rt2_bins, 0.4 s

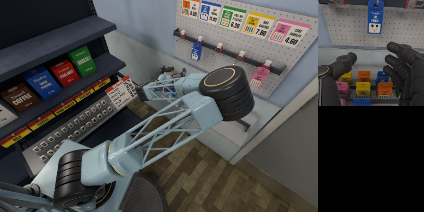R 774 -113 237, 91 -39 -13, -39 -92 0, 62, tips 0 -44 176, 30 42 178, 0 42 178, -30 42 178. Base. Camera 43 -285 835, 57 24 -78, 35 -94 -4

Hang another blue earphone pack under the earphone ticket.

0 96 152 65 130 128 129 151 128 128 128 128 128 128 128 128 128 128 128 128 128 128 128
